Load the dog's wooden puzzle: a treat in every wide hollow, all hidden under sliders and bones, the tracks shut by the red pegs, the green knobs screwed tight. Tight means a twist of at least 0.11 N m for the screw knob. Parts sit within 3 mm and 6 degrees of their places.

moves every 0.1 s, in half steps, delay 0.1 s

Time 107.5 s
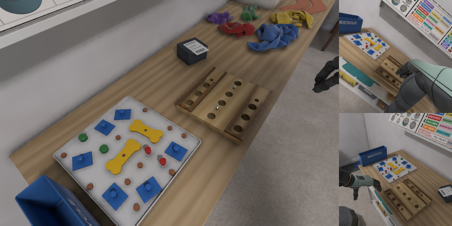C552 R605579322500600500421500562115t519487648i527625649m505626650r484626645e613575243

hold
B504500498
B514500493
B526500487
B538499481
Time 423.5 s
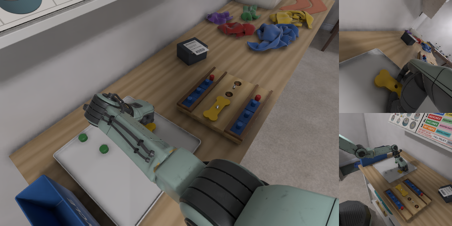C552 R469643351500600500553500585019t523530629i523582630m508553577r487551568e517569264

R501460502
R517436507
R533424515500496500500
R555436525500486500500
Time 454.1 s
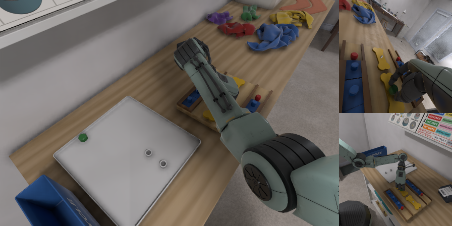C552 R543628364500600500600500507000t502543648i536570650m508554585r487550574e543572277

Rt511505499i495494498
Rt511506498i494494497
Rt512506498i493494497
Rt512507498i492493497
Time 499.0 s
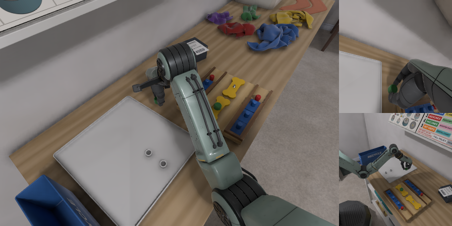C552 R490617364500600501463499593012t519535648i520578650m508554576r487551568e538610275

R603500540498470499500
R603500540498468499500
R603500540500468500500
R603498540500468500500
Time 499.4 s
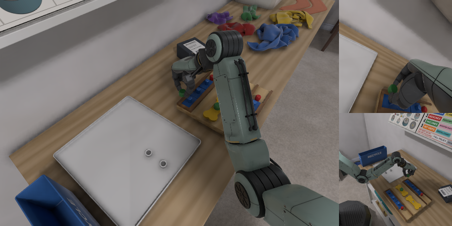C552 R513618373500600500441500581012t519535648i520578650m508554576r487551568e551608282

R604500538500468500500
R606500538500468500500
R603500540500468500500
R603502540500470500500
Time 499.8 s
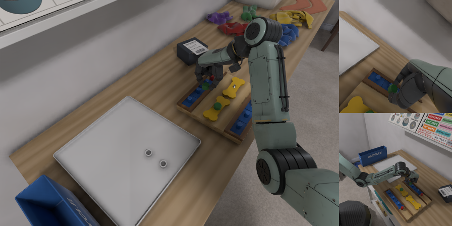C552 R536618381500600500423500564012t519535648i520578650m508554576r487551568e565601290

R601506539501472498500
R592512535501478498500
R579518529500486500500
R556522521502492501500
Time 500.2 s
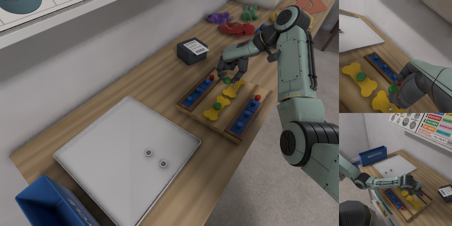C552 R558619390500600500411500546012t519535648i520578650m508554576r487551568e577589300

R532520511
R511514505
R504506501
hold
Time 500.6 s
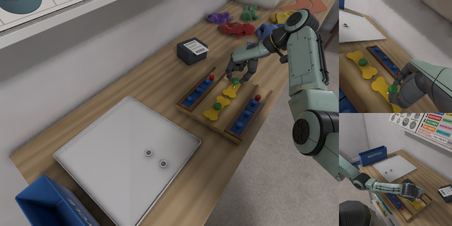C552 R567623393499600500410499543012t519535648i520578650m508554576r487551568e582585302

hold
hold
R498500499
hold
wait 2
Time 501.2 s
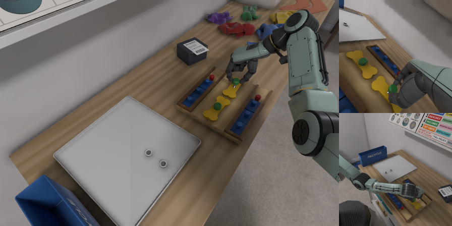C552 R567624393500600501410500543012t519535648i520578650m508554576r487551568e582586301

R499512502498500499500
R499524502
R499524502t502510498
R500518500
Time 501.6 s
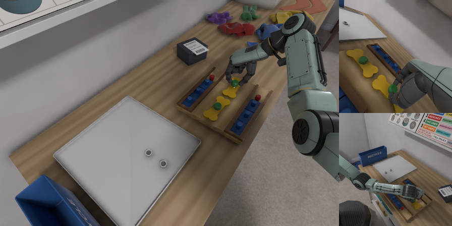C552 R567627393500600500410500543012t519535648i520578650m508554576r487551568e582585302

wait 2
R498502501
hold
R500502500500504500500
R500502500500526500500
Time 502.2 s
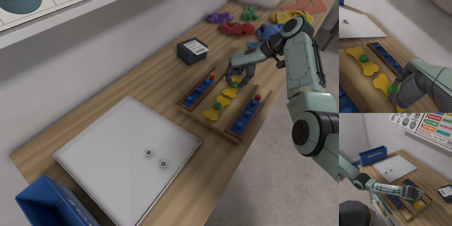C552 R567628393500600500410500543012t520534649i521578650m508554576r487551568e582586301

R500502500500550500500
R498500499500562500500
R498502501501566498500
R498502501501568498500
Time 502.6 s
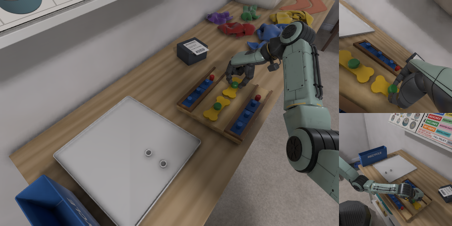C552 R567628393500600499427500569012t520534649i521578650m508554576r487551568e579595295

R498500501500568500500
R498500501502568501500
R498500501502568499500
R498500501501568498500t502512497i501493498
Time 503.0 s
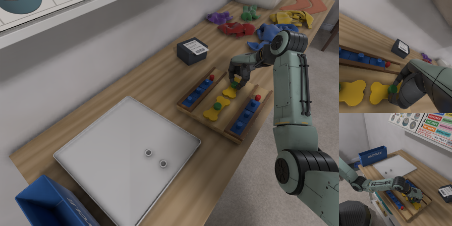C552 R567629393500600499470500595013t519533649i521577649m508554576r487551568e574604287

R498500501501568498500
R497500503501568498500
R497500503501568498500
R497500503501568498500
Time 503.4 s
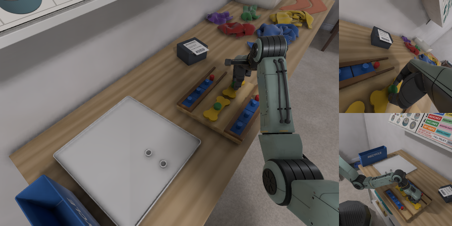C552 R567629393500600499521501598013t519533649i521577649m508554576r487551568e566607284

R497500503501568498500
R497500503501568498500t505512497i501494499
R497500503501568498500
R499500504501568498500
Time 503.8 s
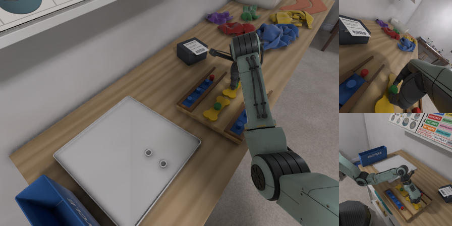C552 R567629393499600500566501575013t518533649i521577649m508554576r487551568e559603288

R499500504501566498500
R499498504499544498500
R499498504499518498500
hold
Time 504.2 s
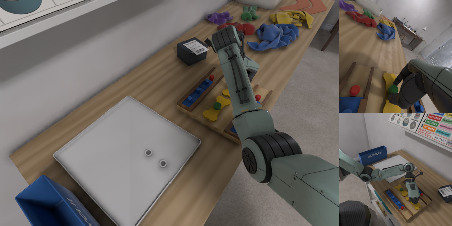C552 R567629392500600500592500540012t518534648i521577650m508554576r487551568e554595295

hold
Rt501507498m500500501r500500501
Rt499497500i500503500m500500502r500499502
Rt498495500i501505500m500500503r500499503
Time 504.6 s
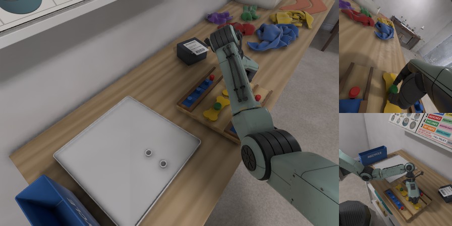C552 R567629392501600499592499538013t518534648i521577650m508554576r487551568e553594295

Rt494497500i507503500m500500504r500499503
R499500502t487503500i513498500r500500503
Rt483508500i516492500m500500503
Rt486510500i512491500r500500502
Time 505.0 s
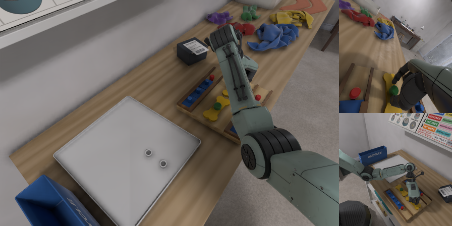C552 R567629393501600500592500538016t509532649i530580650m508554580r487550572e553594296

Rt496510500i505491499m500500502
Rt505511499i497490498
Rt510512499i493488497r500500501
Rt511508500i494492498m500500501
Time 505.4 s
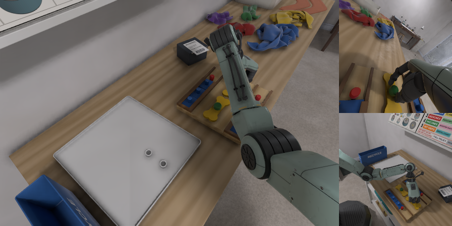C552 R566629393501600499592500538001t501541649i537568649m508554582r487550573e553594296

Rt511507500i496495498
Rt512506500i496495498
Rt512507499i494496498r500500501
Rt513507498i493496497
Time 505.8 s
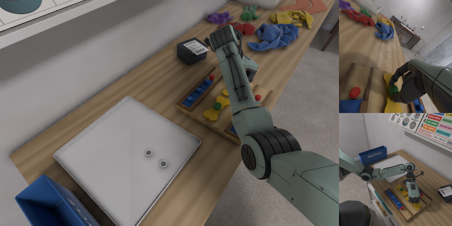C552 R567629393501600499592500538003t504539649i534569649m508554583r487550574e553594296

Rt514508497i493495497m500500501
Rt513509497i493494497
Rt513511497i494493497
Rt511512497i495492497
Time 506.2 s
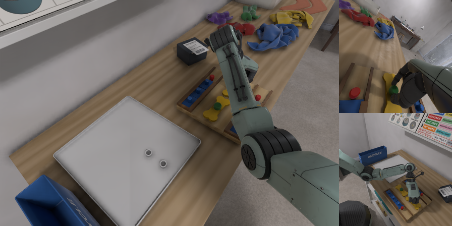C552 R567629393501600500592499538011t512534649i525575650m508554584r487550575e553594296

Rt505500499i497502500
Rt502497499i499505500
Rt501496499i500506500
Rt497498500i504504500
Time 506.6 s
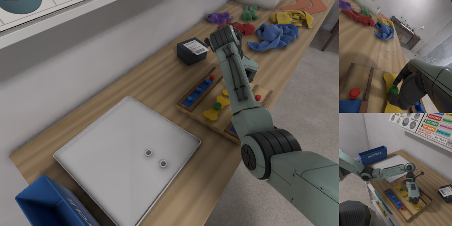C552 R567629393501600500592499538016t517531648i521579649m508554584r487550575e553594296

Rt489502500i510499500
Rt484507500i516494500
Rt484510500i515491500
Rt492510500i508491500
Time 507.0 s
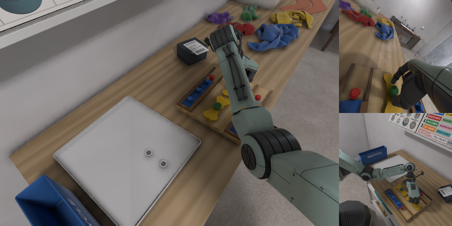C552 R567629393501600500592499538013t505534648i534578650m508554584r487550575e553594296

Rt501511500i499490499
Rt509512500i494488498
Rt510512499i493489497
Rt511507500i496494498
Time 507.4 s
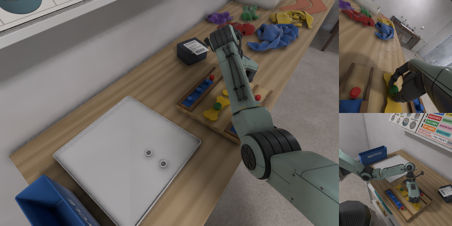C552 R566629393501600499592500538000t501541649i536568649m508554584r487550575e553594296

Ri495495498
Rt513506499i495496497
Rt513507498i494496497
Rt514508498i493495497
